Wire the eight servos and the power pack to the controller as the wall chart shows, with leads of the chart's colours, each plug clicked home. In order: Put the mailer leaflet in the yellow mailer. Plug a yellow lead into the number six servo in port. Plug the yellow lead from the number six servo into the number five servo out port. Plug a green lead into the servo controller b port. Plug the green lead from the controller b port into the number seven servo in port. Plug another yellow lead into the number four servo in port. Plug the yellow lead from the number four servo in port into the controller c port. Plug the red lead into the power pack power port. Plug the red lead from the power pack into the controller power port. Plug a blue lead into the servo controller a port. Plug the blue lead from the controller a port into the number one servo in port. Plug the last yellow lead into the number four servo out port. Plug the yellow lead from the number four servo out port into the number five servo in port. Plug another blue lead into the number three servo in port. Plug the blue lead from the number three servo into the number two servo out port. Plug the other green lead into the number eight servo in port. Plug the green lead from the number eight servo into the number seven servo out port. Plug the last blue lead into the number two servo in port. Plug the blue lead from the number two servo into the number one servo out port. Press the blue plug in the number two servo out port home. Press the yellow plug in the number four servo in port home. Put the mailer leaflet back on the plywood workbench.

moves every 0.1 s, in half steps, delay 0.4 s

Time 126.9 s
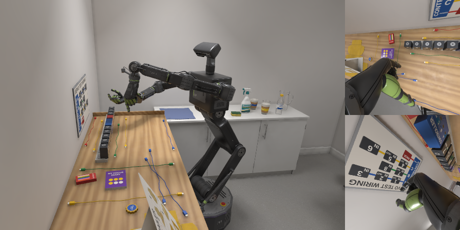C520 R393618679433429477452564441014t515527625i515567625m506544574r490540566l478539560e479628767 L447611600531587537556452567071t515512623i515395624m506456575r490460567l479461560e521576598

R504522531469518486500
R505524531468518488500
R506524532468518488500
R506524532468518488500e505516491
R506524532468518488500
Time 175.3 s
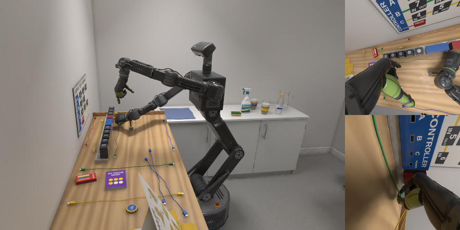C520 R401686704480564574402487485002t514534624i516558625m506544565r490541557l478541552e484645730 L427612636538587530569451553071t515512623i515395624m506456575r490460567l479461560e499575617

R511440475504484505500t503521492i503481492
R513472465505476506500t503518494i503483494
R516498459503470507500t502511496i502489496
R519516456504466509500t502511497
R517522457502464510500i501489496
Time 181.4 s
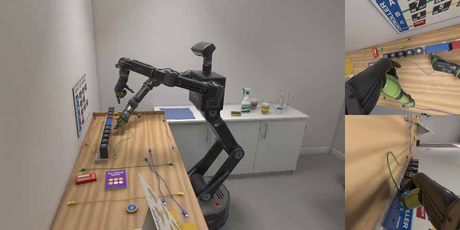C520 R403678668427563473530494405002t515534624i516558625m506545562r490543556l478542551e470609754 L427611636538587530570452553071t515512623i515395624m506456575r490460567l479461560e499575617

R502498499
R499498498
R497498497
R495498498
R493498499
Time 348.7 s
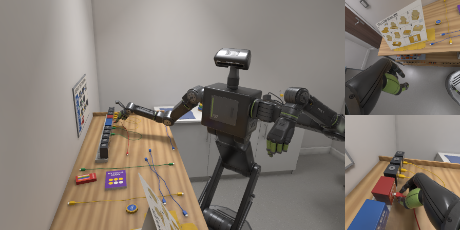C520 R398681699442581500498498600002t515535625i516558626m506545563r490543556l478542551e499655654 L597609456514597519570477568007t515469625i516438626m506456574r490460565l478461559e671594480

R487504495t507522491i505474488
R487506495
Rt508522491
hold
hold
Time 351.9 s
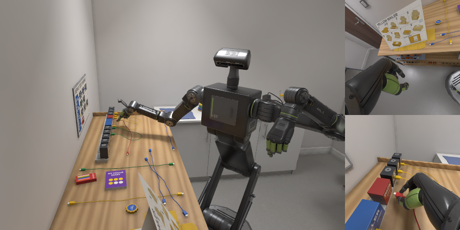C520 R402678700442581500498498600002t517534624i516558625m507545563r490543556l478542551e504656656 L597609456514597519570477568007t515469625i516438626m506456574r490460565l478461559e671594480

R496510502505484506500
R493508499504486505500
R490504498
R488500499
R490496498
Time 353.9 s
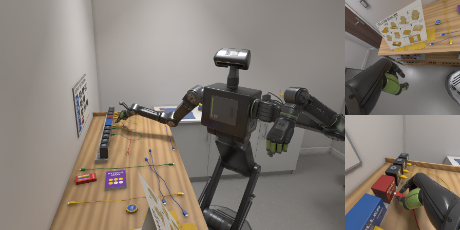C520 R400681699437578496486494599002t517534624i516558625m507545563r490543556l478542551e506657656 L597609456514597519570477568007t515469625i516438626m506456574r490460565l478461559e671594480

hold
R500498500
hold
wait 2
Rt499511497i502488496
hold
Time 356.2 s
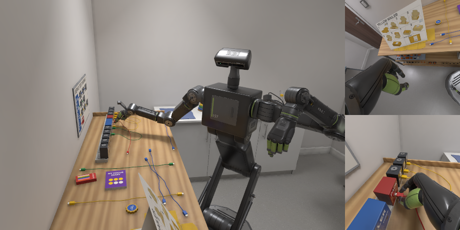C520 R397682699437577497492498600000t514537624i521559626m507545563r490543556l478542551e501656654 L598609456514597519570477568007t515469625i516438626m506456574r490460565l478461559e671594480

R488502492496502500500
R485504492488506499500
R481504491487506500500
R477502493
R482502495500498500500
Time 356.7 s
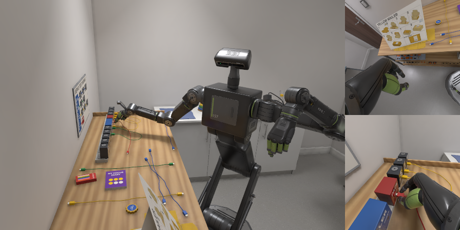C520 R396681699437577497493499600000t513537624i516559625m507545563r490543556l478542551e500655654 L598609456514597519570477568007t515469625i516438626m506456574r490460565l478461559e671594480

R484504494505496502500t510521492
R491504495507494501500
R500502500505494502500t506522491e516504510
R505502502503496503500
R508500503505496502500
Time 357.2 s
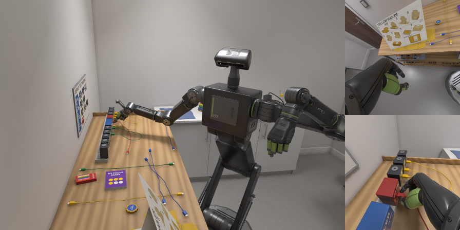C520 R395681698437577495495502600000t512537623i516559625m507545563r490543556l478542551e498654653 L598609456514597519570477568007t515469625i516438626m506456574r490460565l478461559e671594480

R508498503
hold
R503498501t503523490
R497498499
R497498499
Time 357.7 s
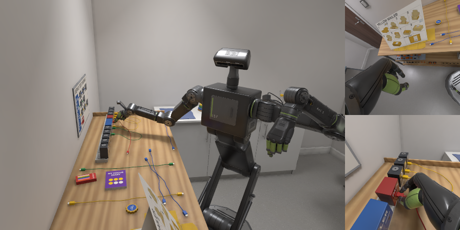C520 R395681699436577496491498600000t514536624i516559625m507545563r490543556l478542551e502656655 L597609456514597519569477568007t515469625i516438626m506456574r490460565l478461559e671594480

Rt503520492i504479491
Rt502517494i503481493
Rt502515495i500483494
Rt502518493i497481492
Rt503516495i501483494
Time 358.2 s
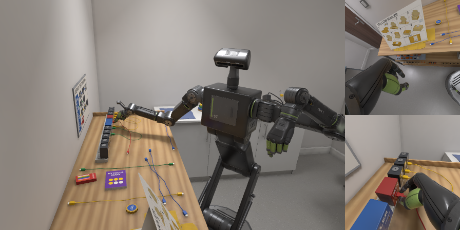C520 R395681699436577496492498600001t513536624i518559626m507545563r490543556l478542551e501655655 L597609456514597519570477568007t515469625i516438626m506456574r490460565l478461559e671594480

Rt504511497i502489496m500500499
R499500498500502500500
R499500494496506500500i502488496
R498502490493510499500t504513496i502487496
R490502489493512499500t504515495i503484494m500500501
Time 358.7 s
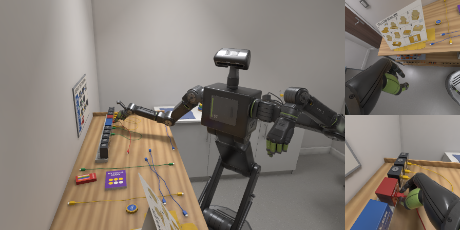C520 R395681699436577496492498600001t512536624i516559626m507545563r490543556l478542551e501655655 L597609456514597519570477568007t515469625i516438626m506456574r490460565l478461559e671594480

R486502489493510499500t503517494i503481493
R482500491495508498500t504518493i503478491
R481502493t505520492i504475489
R484504494503494501500t507522491i505473488
R492504497506488504500t508521492
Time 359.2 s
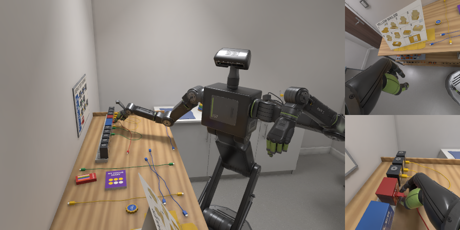C520 R395681698436577498499502600000t512537623i516560626m507545562r490543556l478542551e499655653 L597609456514597519570477568007t515469625i516438626m506456574r490460565l478461559e671594480

R500502500505488502500
R504502505505490502500
R505500506505490502500
R506498504503492501500
hold
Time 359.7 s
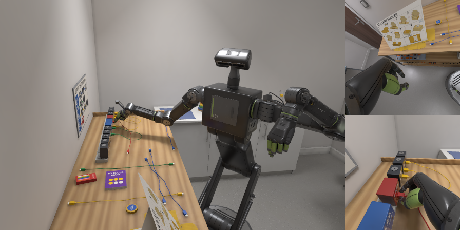C520 R395681698436577498498501600000t512538623i516560626m507545563r490543556l478542551e498654653 L598609456514597519570477568007t515469625i516438626m506456574r490460565l478461559e671594480

R501498502t502517494i502480492m500500499
R497498499t502510497i501488496
R495498498t502511496i502487495
Rt503511496i502488496
Rt503514495i502486495
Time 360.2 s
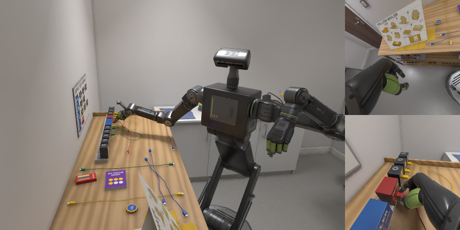C520 R395681699436577496492498600001t514536624i517559626m507545563r490543556l478542551e501656654 L597609456514597519569477568007t515469625i516438626m506456574r490460565l478461559e671594480

Rt503517494i502484494
Rt503519493i503481493
Rt504522492i504479491m500500501
Rt504524491i504477490
Rt502513496i500486495 L497502499t500504500i500496500
Rt499501499i494499499m500500499 L488508499501500502500
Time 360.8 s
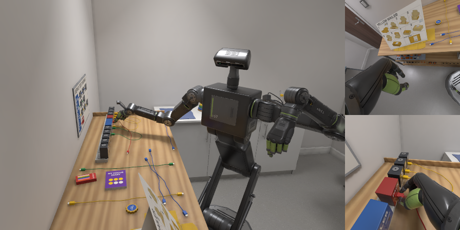C520 R395681699436577496492498600001t513535624i516559625m507545562r490543556l478542551e501655654 L597609456514597519570477568007t515469625i516438626m506456574r490460565l478461559e671594480

R497494499t500497500i496502500m500500499 L472518497503500503500i499496500
R502492499t501496500i499503500 L454528495505502506500
R506482499i499502500 L439540493507502510500
R513466500 L429550493508502512500
R519452498502498499500t501500500i499501499m500500502r500499502l500499501e515498517 L423556496508502512500
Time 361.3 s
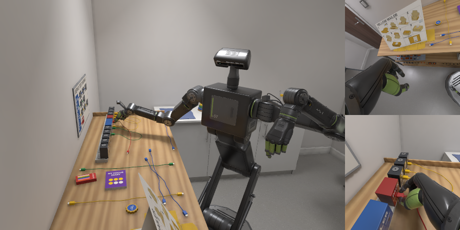C520 R395681699436577496492498600004t512534624i516560626m507545562r490543556l478542551e500655654 L595611456513597520570477568012t515473625i516434626m506456574r490460565l478461559e670594479

R521438488502494499500i500501500m500499507r500498506l501498505e516496521 L421556497509502514500
R518434472502486499500t502500501i500501500m500499505r500499504l500499503 L422558499507502515500
R514436454503478497500m500499508l501499506 L423558500507502515500
R510442436505472496500r500498504 L428558502507502515500
R503446421505466497500m499500505l501499504 L435552503507500515500
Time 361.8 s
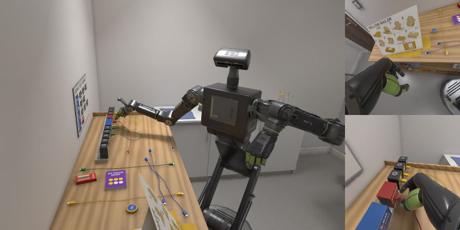C520 R398671698436577496490497599007t513532624i515562625m507544564r490542558l478541553e503655657 L575624455504596527574479564013t515473625i515433626m506456574r490460565l478461559e661597473

R500454414507464497500t500499500 L448540502505500511500
R499454412507462497500m500500502r500500502e500486515 L466526503503500507500
R500452414505462497500 L483514501
R500452414505462497500m500500501 L496506500499500503500
R503452415508462498500r500501501
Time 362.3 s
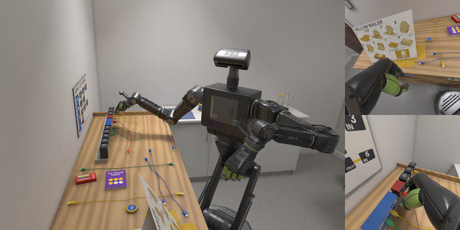C520 R400657680441579484465493593007t515531625i515563626m506543573r490539564l479539559e505654660 L556638455494594533577483562013t515473625i515433626m506456574r490460565l478461559e651603469

R507454415508464498500
R514456416507464497500
R523460417507462497500e491480513 L503498501
R530460418507462497500e492480515
R535462418507464497500e489480510
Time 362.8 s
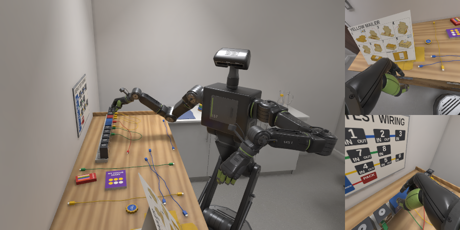C520 R400644657451582471435488575008t515531625i515563626m506543574r490540566l479539559e503650663 L553640455492594533577485562013t515473625i515433626m506456574r490460565l478461559e650604469

R536460417507464497500e485480505
R536462417508462498500e480476505
R535462418508462498500
R535462420508464498500
R537460419509464500500
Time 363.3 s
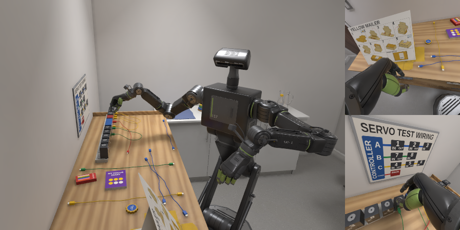C520 R406635636463585463416486552008t515531625i515563626m506543574r490540566l479539559e501646665 L553640455492594533577485562013t515473625i515433626m506456574r490460565l478461559e650604469

R542464423509464500500
R549466429508464498500
R557470434510464498500
R563470440511464499500e481468502
R566472443508464498500e484468503
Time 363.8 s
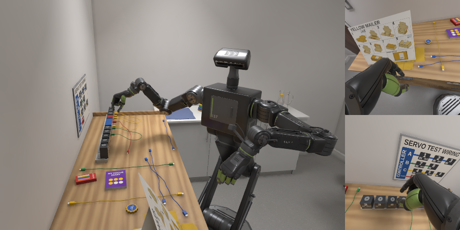C520 R416625614476589460403483519008t515531625i515563626m506543574r490540566l479539559e494639666 L553640455492594533577485562013t515473625i515433626m506456574r490460565l478461559e650604469

R569474444508464498500
R570474446511464499500 L503498501
R570474446512462501500
R569474444510462502500
R566476447509466500500
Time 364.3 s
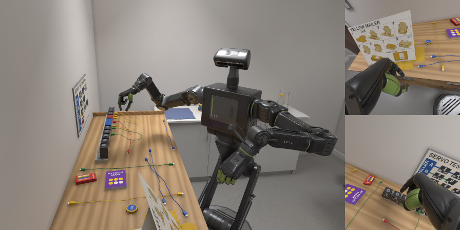C520 R434617595491593463403484482008t515531625i515563626m506543574r490540566l479539559e488629666 L553640455492594533577485562013t515473625i515433626m506456574r490460565l478461559e650604469

R560478453507470501500
R549480462505476502500
R535486475503484501500
R520492486502490499500
hold
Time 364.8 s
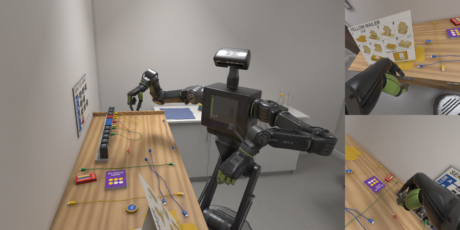C520 R451611580500596471414485450008t515531625i515563626m506543574r490540566l479539559e481617665 L553640455492594533577485562013t515473625i515433626m506456574r490460565l478461559e650604469

hold
hold
hold
hold
L501498502
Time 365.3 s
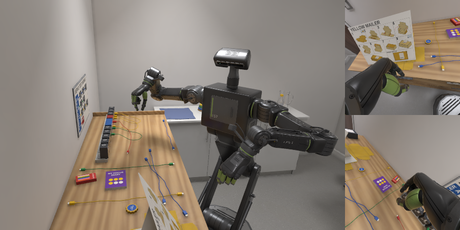C520 R456610576502596474419486443008t515531625i515563626m506543574r490540566l479539559e480612664 L553640455492594533577485562013t515473625i515433626m506456574r490460565l478461559e650604469

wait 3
B499499497
B497494485
B492486468
B488479452
B485474441
B483471435
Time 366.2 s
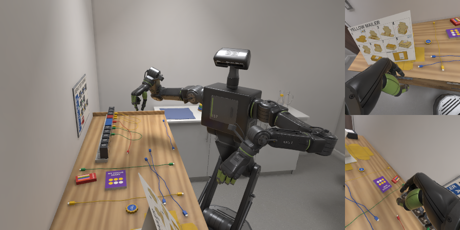C520 R456610577502596474419486444008t515531625i515563626m506543574r490540566l479539559e481612667 L552640456492594533577485561013t515473625i515433626m506456574r490460565l478461559e648604469

R502498504 B483471434
B484473437
B486477446
B490483460
B495490477
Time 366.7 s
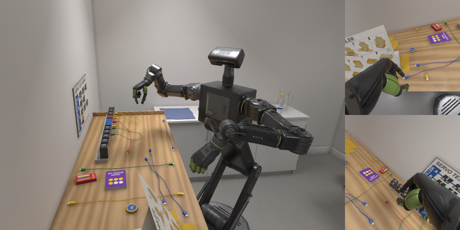C520 R452610618497596473409486461008t515531625i515563626m506543574r490540566l479539559e496613703 L522640480499594534588485545013t515473625i515433626m506456574r490460565l478461559e617604474

B498495489
B499493486
B498485470
B496477453
R497502517498500501500 B495471441
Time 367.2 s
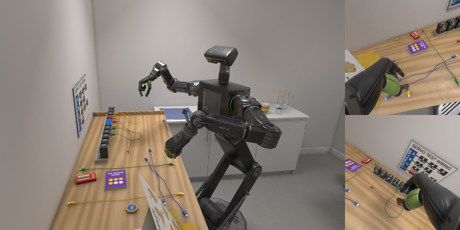C520 R456610649493596474404486475008t515531625i515563626m506543574r490540566l479539559e508612722 L504640502504594533594485531013t515473625i515433626m506456574r490460565l478461559e600604479

B494467435
B494466433
B495468437
B496473446
B496480459
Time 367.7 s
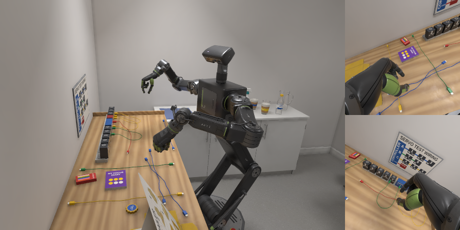C520 R459610678488596476402486490008t515531625i515563626m506543574r490540566l479539559e526613746 L484640525509594533597485516013t515473625i515433626m506456574r490460565l478461559e572604491

B498489475
hold
R503496492
hold
hold
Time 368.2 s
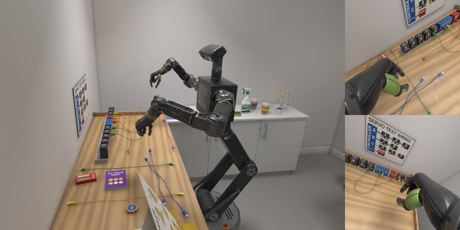C520 R470610715484596478401486509008t515531625i515563626m506543574r490540566l479539559e546612766 L465640560516594530599484497013t515473625i515433626m506456574r490460565l478461559e547604507

hold
hold
hold
hold
hold
